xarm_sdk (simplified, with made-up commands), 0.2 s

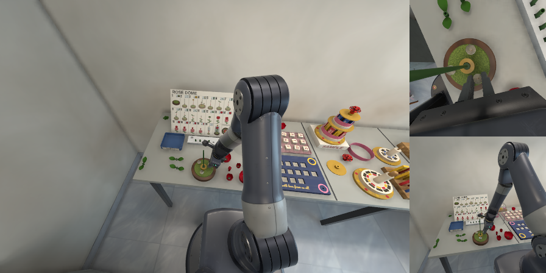R 414 169 59, 4 30 -95, 99 -12 1, 19. Base. Head 6 50. Camera 17 162 779, 63 6 -77, 10 -100 0
arm.set_servo_cartesian([413.9, 168.9, 59.3, 179.7, -17.4, 83.0])
arm.set_gripper_position(149)
base.move(0.0, 0.0, 0.0)
head.move(5.7, 50.3)

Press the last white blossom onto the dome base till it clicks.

arm.set_servo_cartesian([414.2, 168.4, 53.0, 179.6, -17.4, 83.0])
arm.set_gripper_position(123)
